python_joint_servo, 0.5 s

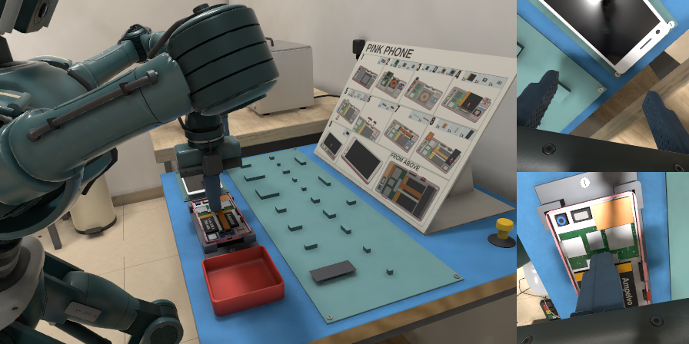R joints 115 30 -109 126 -76 73 1, 321 -80 32, -1 0 -100, 100 -1 -1, 0. L joints 110 48 -99 121 -76 87 -78, 372 163 75, 1 0 -100, -50 87 -1, 85. Torso joints 264. Base. Camera 222 -734 376, 26 88 -40, 95 -31 -9
right.servo_j([1.999, 0.525, -1.911, 2.202, -1.322, 1.269, 0.014])
right.gripper.move(0.000)
left.servo_j([1.919, 0.829, -1.735, 2.119, -1.330, 1.525, -1.357])
left.gripper.move(0.085)
torso.move(0.264)
base.move(0.000, 0.000, 0.000)

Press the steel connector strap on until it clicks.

right.servo_j([1.969, 0.516, -1.935, 2.200, -1.363, 1.247, 0.022])
left.servo_j([1.918, 0.827, -1.735, 2.112, -1.328, 1.526, -1.361])
